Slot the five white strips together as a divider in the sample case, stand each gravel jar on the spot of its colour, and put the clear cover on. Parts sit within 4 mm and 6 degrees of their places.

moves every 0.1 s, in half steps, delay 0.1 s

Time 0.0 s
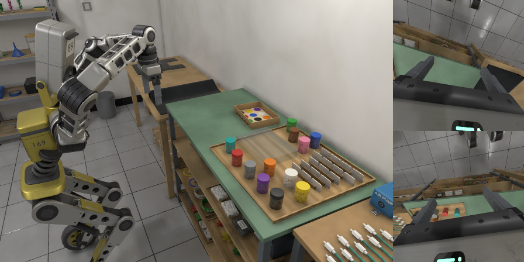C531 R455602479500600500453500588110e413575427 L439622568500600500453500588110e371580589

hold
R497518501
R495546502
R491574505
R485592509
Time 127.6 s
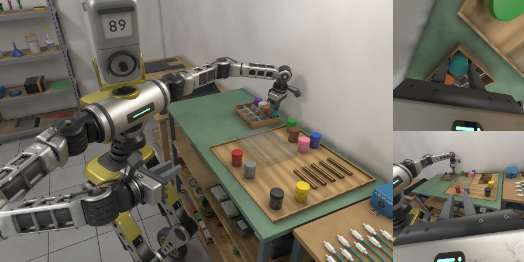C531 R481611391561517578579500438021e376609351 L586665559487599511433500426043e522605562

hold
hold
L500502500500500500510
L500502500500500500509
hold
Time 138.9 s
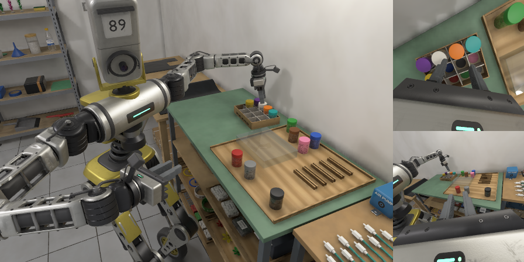C531 R481611391561517578579500438021e376608351 L578651566522598496473502404052e494602578

L569494389498472495500
L567494388499472493500
L567494388499472493500
L567494388499472493500
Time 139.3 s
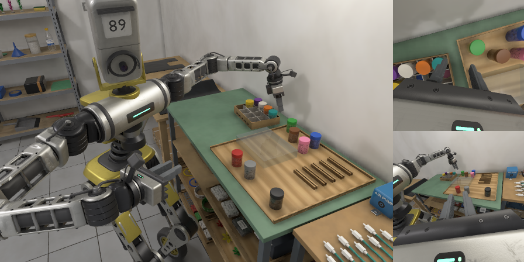C531 R481611391561517578579500438021e375609351 L593650542526596500494502400052e512602570

L566494390501472494500
L566492390501472494500
L566494390499472493500e572500401
L559502400499476493500e560496402
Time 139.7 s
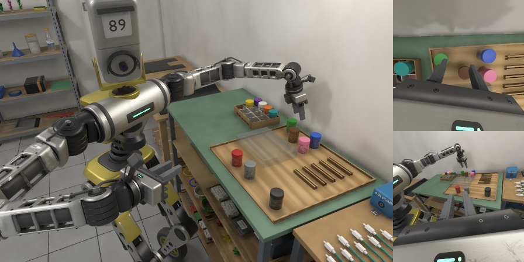C531 R481611391561517578579500438021e375608351 L608649518530595506515502401052e530604552

L550512415501480494500
L532524449500488496500
L514530480
L502522501
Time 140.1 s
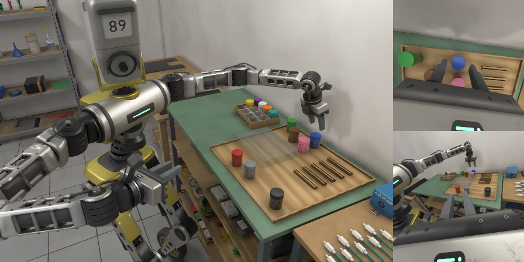C531 R481611390561517578579500438021e375609351 L618651499532594511530501405052e540605533

L499508502500500500500
hold
L500500500
hold
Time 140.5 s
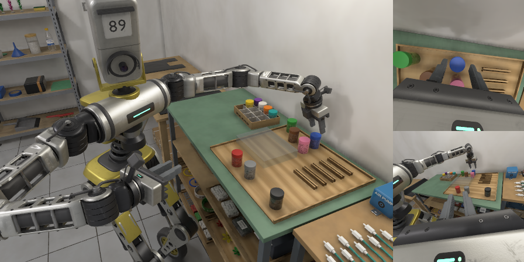C531 R481611391561517578579500438021e376609351 L619654499532594511530500405052e540606533

hold
L498524499
L498546499
L498548499
L500538500
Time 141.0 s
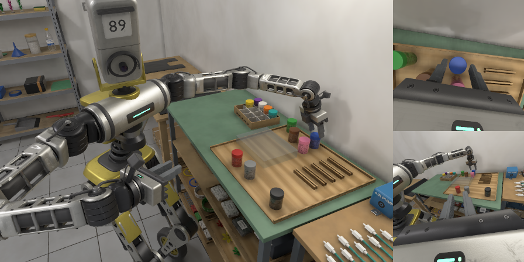C531 R481611391561517578579500438021e376609351 L619660499532594511530500405052e540607533

L500522500
hold
hold
L500500500500500500486
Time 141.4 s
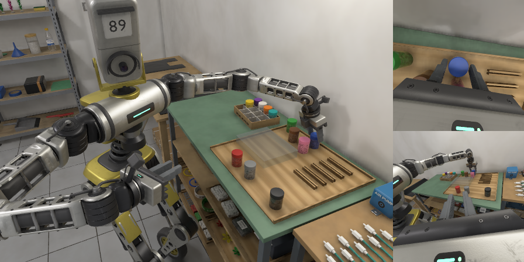C531 R481611391561517578579500438021e376609351 L619664499533594511530500405052e540609533

hold
L500500500
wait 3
L500470500
L500440500
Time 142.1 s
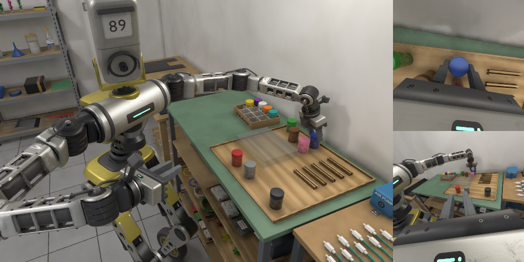C531 R481611391561517578579500438021e376609351 L619664499533594511530500405043e540609533

L497414503
L492408512500496500500
L473424545500486500500
L450452580500478500500
